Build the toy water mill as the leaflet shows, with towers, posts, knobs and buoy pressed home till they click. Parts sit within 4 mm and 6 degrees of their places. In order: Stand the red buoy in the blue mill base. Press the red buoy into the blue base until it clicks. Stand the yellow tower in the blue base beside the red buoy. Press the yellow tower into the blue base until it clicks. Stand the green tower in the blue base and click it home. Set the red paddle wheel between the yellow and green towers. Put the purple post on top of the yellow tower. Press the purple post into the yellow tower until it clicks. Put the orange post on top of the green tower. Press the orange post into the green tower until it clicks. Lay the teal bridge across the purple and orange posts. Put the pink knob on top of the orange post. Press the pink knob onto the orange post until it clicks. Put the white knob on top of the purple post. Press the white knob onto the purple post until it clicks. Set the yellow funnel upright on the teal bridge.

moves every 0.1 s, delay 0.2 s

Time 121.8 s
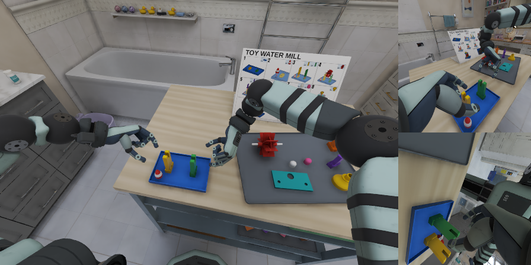C548 R513610326419558501518527406035t512506605i513572605m506537562r491534556e573551293 L467594318562571467454500411026t513488605i513434605m505464562r491466555e380576262 E512548

R514493504513486499500
R514493504513485499500
R514493504513485499500
R514493504513486499500
R515493504513486499500
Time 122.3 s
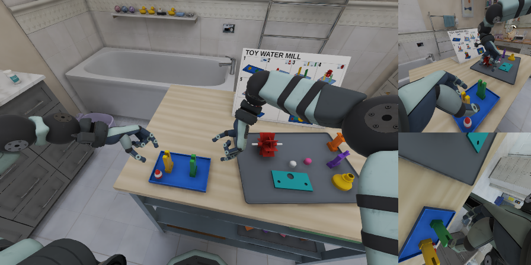C548 R520607329420560493542548423035t512506605i513572605m506537562r491534556e566539289 L467594318562571467454500411026t513488605i513434605m505464562r491466555e380576262 E512548

R515493504513485498500
R514493504513485498500
R513493504513486499500
R514494504513486499500
R515494504513485499500
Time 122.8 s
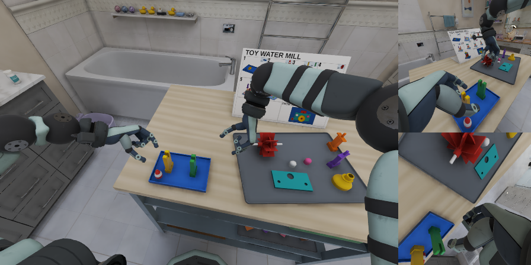C548 R527603332424563487560562449035t512506605i513572605m506537562r491534556e564531285 L467594318562571467453500411026t513488605i513434605m505464562r491466555e380576262 E512548

R515495504512485499500
R514495504512486499500
R514496504513486499500
R514496504513485499500
R515496504513485499500
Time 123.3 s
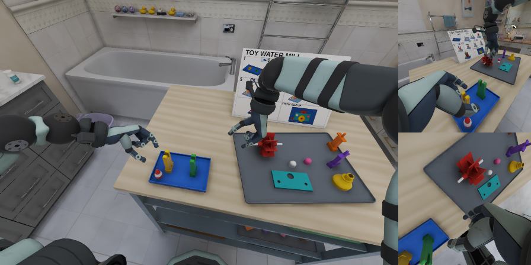C548 R534601335429568482570569482035t512506605i513572605m506537562r491534556e565525279 L467594318562571467454500411026t513488605i513434605m505464562r491466555e380576262 E512548

R514497504513485499500
R514497504513486499500
R514498504513486499500
R514499504513486499500
R515499504513485499500
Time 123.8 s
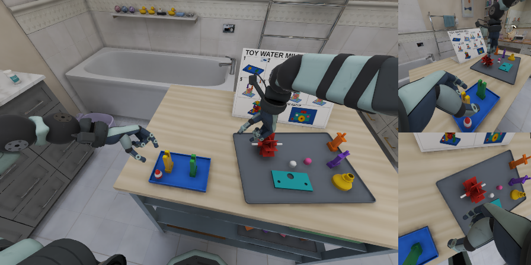C548 R542600338435573481571568518035t512506605i513572605m506537562r491534556e568521274 L467594318562571467454500411026t513488605i513434605m505464562r491466555e380576262 E512548

R515499504512485499500
R514500503512486499500
R514500503513486499500
R514500504513485499500
R515501504513485499500
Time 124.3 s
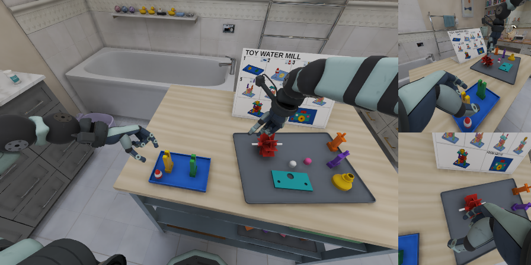C548 R549600340441579481563559551035t512506605i513572605m506537562r491534556e573518269 L467594318562571467454500411026t513488605i513434605m505464562r491466555e380576262 E512548

R514502504513486499500
R514501503513486500500
R515500503513485499500
R515501503512485499500
R514501504512485499500
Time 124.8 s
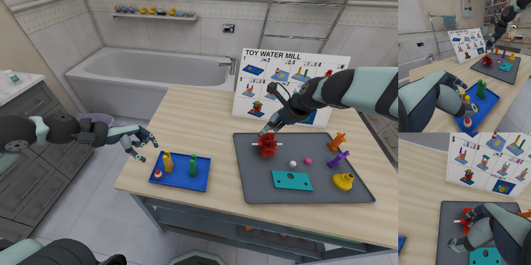C548 R556601343447583485546543578035t512506605i513572605m506537562r491534556e581518265 L467594318562571467454500411026t513488605i513434605m505464562r491466555e380576262 E512548

R514502504513486499500
R515501503513486499500
R515501503513485500500
R515501503513485500500
R515501503513486499500
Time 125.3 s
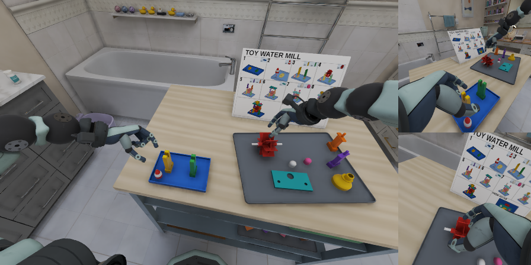C548 R563602346451587491523523595035t512506605i513572605m506537562r491534556e590521263 L467594318562571467454500411026t513488605i513434605m505464562r491466555e380576262 E512548

R513501503511487499500
R512501502510488499500
R509501501508491500500
R506500501506494500500
R503500500503497500500
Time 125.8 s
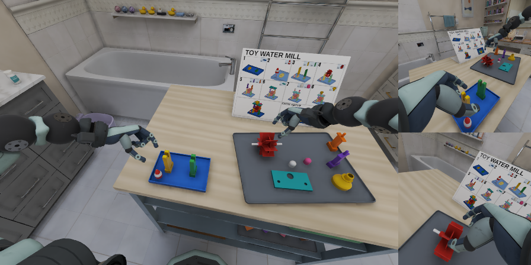C548 R570603348453588498501503600035t512506605i513572605m506537562r491534556e598525261 L467594318562571467454500411026t513488605i513434605m505464562r491466555e380576262 E512548

hold
hold
R498509499500499500500
R497519500
R495523500
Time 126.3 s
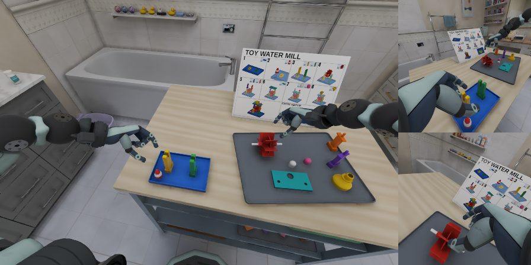C548 R570604349453588499498500600035t512506605i513572605m506537562r491534556e599527262 L467594318562571467454500411026t513488605i513434605m505464562r491466555e380576263 E512548

R495520500500500501500
R495517499
R496513498
R497508498
hold
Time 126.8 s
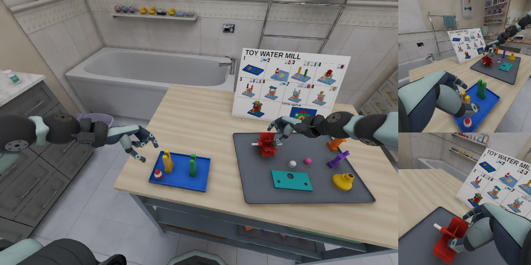C548 R567614349452588498497501600035t512506605i513572605m506537562r491534556e599531267 L467594318562571467454500411026t513488605i513434605m505464562r491466555e380576262 E512548

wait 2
Rt500503500i500496500
R500500499t500504500i500495500
Rt500504500i500495500
Rt500504500i500495500
Rt500504500i500495500
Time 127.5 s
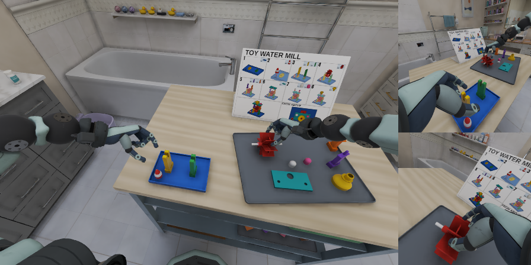C548 R567615349452588498497501600030t513510605i513568605m506537562r491534556e599532267 L467594318562571467454500411026t513488605i513434605m505464562r491466555e380576262 E512548

Rt500504500i500495500
Rt500504500i500495500
Rt500504500i500495500
Rt500504500i500496500
R501497499t500504500i500495500
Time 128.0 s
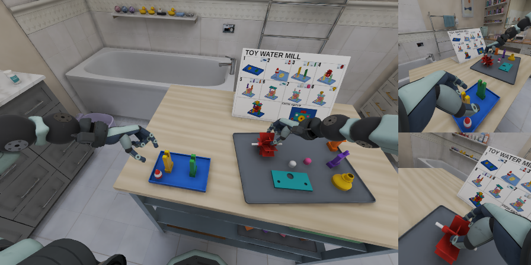C548 R567615349452588498497501600021t513515605i513561605m506537562r491534556e599532267 L467594318562571467454500411026t513488605i513434605m505464562r491466555e380576262 E512548

R501486499i500497499
R500473499t501509498i501491498m500500498r500500498
R494463497499500500500t501515497i502486496m500500497
R487460495498501500500t501516496i502485496r500500497
R473466493497502500500i502484495m500500497
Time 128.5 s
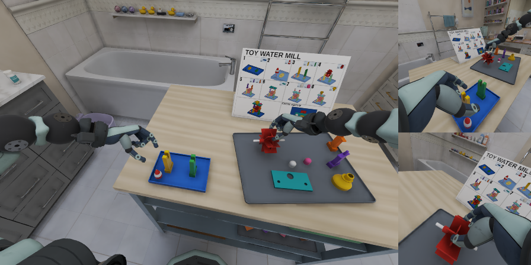C548 R566606348452588498497501600018t513517604i513559605m506537561r491534554e598527264 L467594318562571467454500411026t513488605i513434605m505464562r491466555e379576262 E512548

R459476490495503500500m500500497r500500498
R449484488493503500500r500500498
R446488487493503501500m500500497r500500498
R445490487493504501500
R446490487494504501500m500500498r500500498
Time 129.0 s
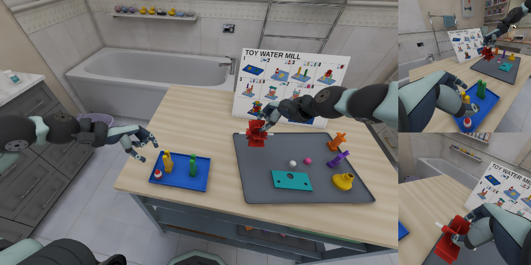C548 R545594343452587492502511599018t513518604i512558605m506537556r491534551e586517261 L467595318562571467454500411026t513488605i513434605m505464562r491466555e380576262 E512548

R446490486494503500500m500500498r500501498
R446490486493503501500
R446490487493504501500
R446490487493504501500m500501499r500501498
R446490486493503501500
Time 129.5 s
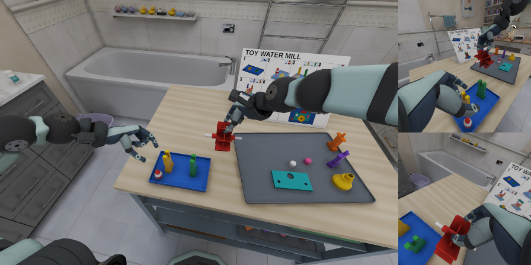C548 R516589336451585484509523597018t513518604i512558605m506537554r491535549e569511261 L467595318562571467454500411026t513488605i513434605m505464562r491466555e380576263 E512548

R446490486494503501500
R451491488494503501500
R459494490495503501500
R475502493
R489509496499501500500
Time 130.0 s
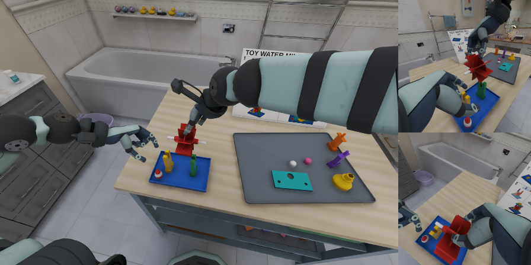C548 R490585330449583477514534593018t513518604i512558605m506538553r491535547e553511263 L467595318562571467454500411026t513488605i513434605m505464562r491466555e380576263 E512548

R498508498499500500500
hold
hold
hold
hold
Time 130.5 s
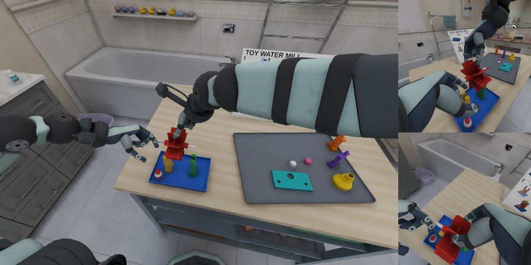C548 R487588329449583476515536592018t513518604i512558605m506538553r491535547e550512264 L467594318562571467454500411026t513488605i513434605m505464562r491466555e380576263 E512548

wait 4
R502508499500500499500
R503517499500500498500
R503522498500500498500
R501522499
R501522499
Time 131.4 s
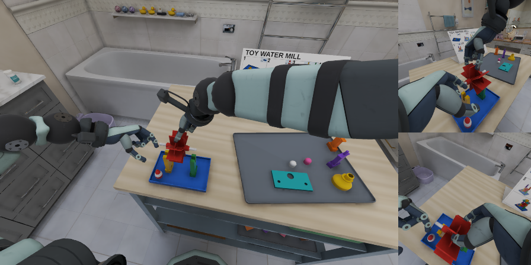C548 R487594329451584476515535592018t513518604i512558605m506538553r491535547e549513266 L467594318562571467454500411026t513488605i513434605m505464562r491466555e380576263 E512548

R501521499
R501517498
R501512498
R501509499
R501509499
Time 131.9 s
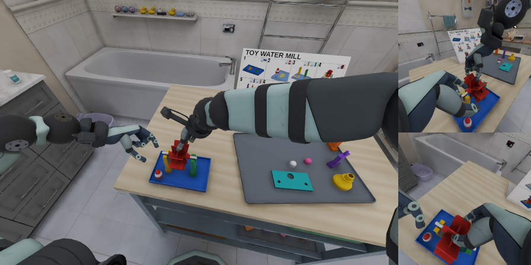C548 R487604329451584476515535592018t513518604i512558605m506538553r491535547e548517270 L467595318562571467454500411026t513488605i513434605m505464562r491466555e380576262 E512548

R501510499
R501509499
R501505499
hold
hold
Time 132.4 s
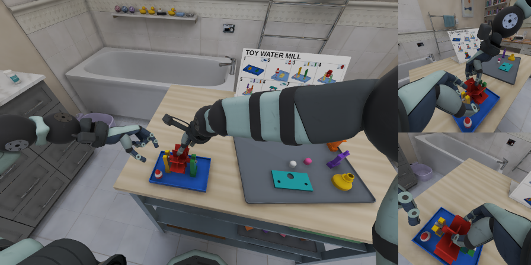C548 R488608329451584476515535592018t513517604i512558605m506538553r491535547e547519272 L467594318562571467454500411026t513488605i513434605m505464562r491466555e380576263 E512548

R501500499t500512498i502488497r500501500 L494500500500496500500
R501501499t500504499i501496499r500501500 L487500502500492500500
Rt500499500i500501500r500499500 L480501503500488499500
Rr500499500 L475501504500485499500
Rt500499500i500501500 L472502505500483499500
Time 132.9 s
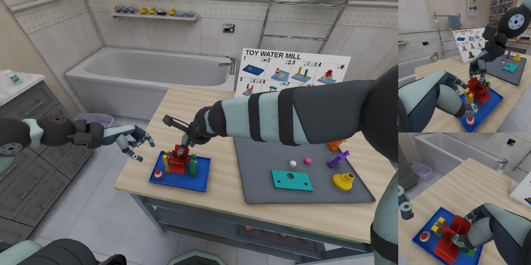C548 R488609329451584476515535592020t513516604i513559605m506538553r491536547e547519273 L462595320566571474463500407026t513488605i513434605m505464562r491466555e379579258 E512548

Ri500501500 L471502506500482499500e499514476
Rt500497500i500503500 L471502506500482499500e500513478
Rt500494500i500507500m500499503r500499502 L471503506500482500500
Rt500493500m500499506r500499504 L471502506500482500500
R501497499t500496500i500505500m500498506r500499505 L471502506500482499500
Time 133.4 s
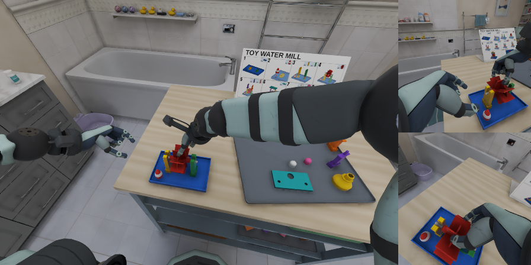C548 R488609329451584476515535592025t513513604i512563605m506538553r491535547e547519273 L447596324572569496494500400026t513488605i513434605m505464562r491466555e379588247 E512548

R507489501t500499500m499499506r500499505 L471502506500482499500
R516480503t500501500r500500505 L471502505500482499500
R530479502502503500500 L472502505500482500500
R542485499503507500500m500501501 L473502505500483500500
R551493495504510500500 L475501505500484500500
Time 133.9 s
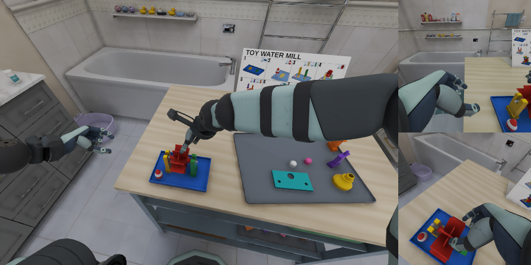C548 R494603331450584478517534592029t513510604i512567605m505536561r491534555e552516269 L431598328571568519527500404026t513488605i513434605m505464562r491466555e381593239 E512548

R554500493505511500500m500500501 L478501504500486499500
R555503492506511500500 L484501503500489500500
R555503492506512500500 L489501502500492500500
R556503492505512500500 L495500501
R555503492505512500500
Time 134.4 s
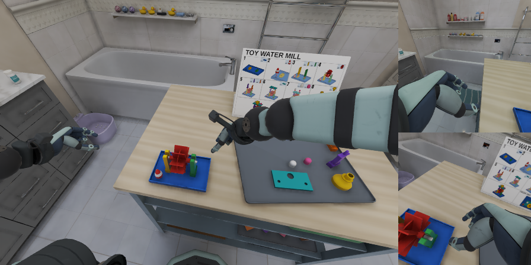C548 R521602329447585496535526590029t513510604i512567605m505536562r491534555e567510261 L420599331565567535548499412026t513488605i513434605m505464562r491466555e381594236 E512548

R555504492506511500500
R555504492506511500500
R556503492505512500500
R555503492505512500500
R555504492506512500500
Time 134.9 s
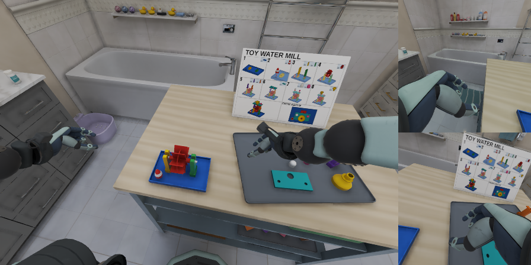C548 R550604326448584515553518583029t513510604i512567605m505536562r491534555e583511252 L419599331565567535548499412026t513488605i513434605m505464562r491466555e381594236 E512548

R555504492506512501500
R555504492506512501500
R555504492505512500500
R555504492505512500500
R555503492506512500500
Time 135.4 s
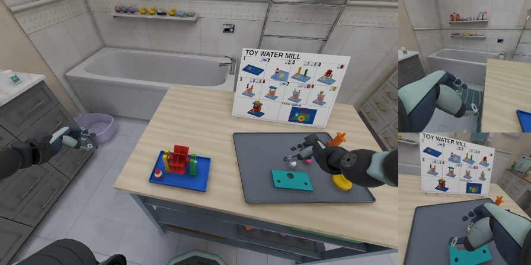C548 R578606324452581534570511571029t513510604i512567605m505536562r491534555e599516241 L419599331565567535548499412026t513488605i513434605m505464562r491466555e381594236 E512548

R554503492506512500500
R554504492505512500500e513509485
R554504492505512500500e503502494
R554503492506511500500e500500499
R553503493506511500500e499500504
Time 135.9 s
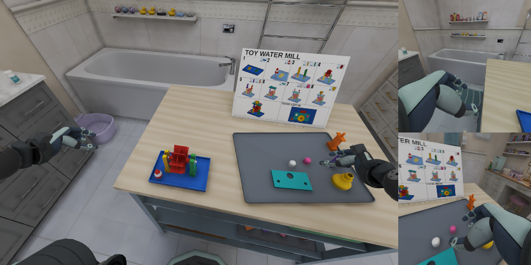C548 R607609321461577551583505555029t513510604i512567605m505536562r491534555e608522232 L419599331565567535548499412026t513488605i513434605m505464562r491466555e381595236 E512548

R552504493505512500500e498500513
R543509499505510500500e498502524
R530514506504508500500e499506532
R514516511e498508533
R501513512e499507524
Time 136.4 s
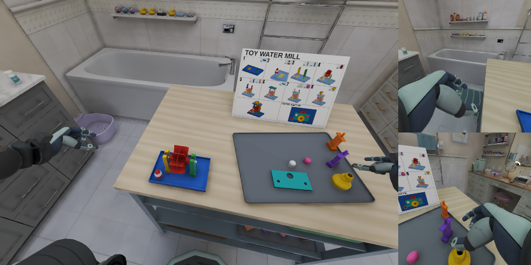C548 R631613321472571564592501539029t513510604i512567605m505536562r491534555e607523240 L419599331565567535548499412026t513488605i513434605m505464562r491466555e381594236 E512548

R497507507e500505513
R498502501
hold
hold
hold
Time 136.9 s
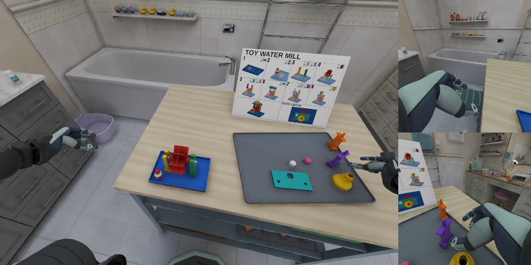C548 R631617324472571565593501538029t513510604i512567605m505536562r491534555e607525247 L419599331565567535548499412026t513488605i513434605m505464562r491466555e381595236 E512548

hold
hold
R499499499
hold
hold
hold
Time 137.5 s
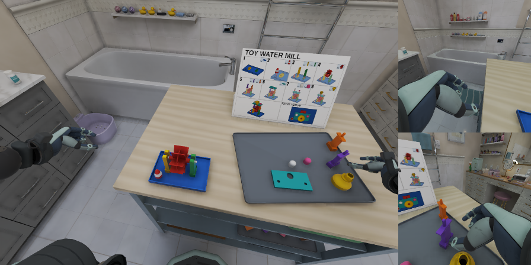C548 R631617324472571565592501538029t513510604i512567605m505536562r491534555e607525247 L419599331565567535548499412026t513488605i513434605m505464562r491466555e381594236 E512548

R497506506
R494512513501500499500
R494515515
R494513513
R495511511
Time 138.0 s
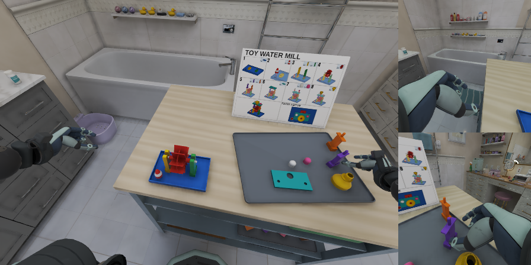C548 R629621329473571565592500538029t513510604i512567605m505536562r491534555e608528252 L419599331565567535548499412026t513488605i513434605m505464562r491466555e381594236 E512548

R496509508
R498506504
hold
hold
hold
